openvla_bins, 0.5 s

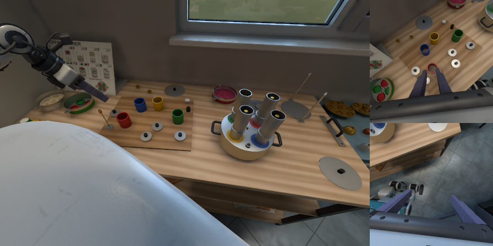R 400 260 109, 0 66 75, 81 44 -39, 128. L -333 -107 555, 29 35 89, 76 48 -43, 30. Base. Head 36 49. Camera 559, 0 -66 -75

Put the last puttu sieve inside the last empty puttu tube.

128 128 128 128 128 128 255 92 144 156 128 126 124 59 128 128 128 128 128
